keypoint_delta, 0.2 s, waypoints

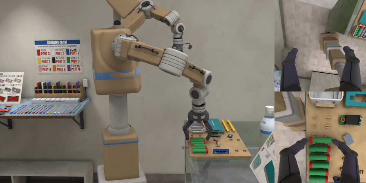R 261 548 1479, 2 97 26, 100 0 -8, 72, tips 0 -45 146, 0 44 147. L 238 313 2046, 0 100 0, 16 0 -99, 126, tips 0 75 146, 0 -74 147. Base. Camera 580, -1 22 98, 100 3 0

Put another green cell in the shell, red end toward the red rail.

R500501502505499499496499500t500500500i500500500 L500500500 B500500500
